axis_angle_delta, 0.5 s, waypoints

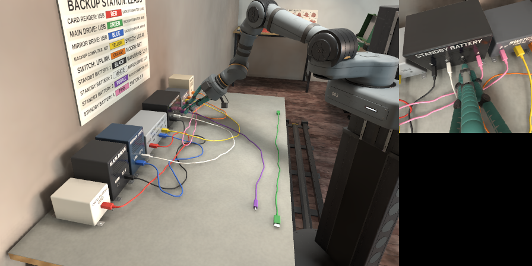R 471 -528 53, 59 -44 -67, -24 -90 37, 13. Base. Camera 900 618 552, -35 -82 -45, -92 39 1

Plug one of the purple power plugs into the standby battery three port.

position: 1.2 -0.8 -0.3; rotation: -0.58 0.36 -0.73 0.1; gripper: 0.0
base: 0.0 0.0 0.0
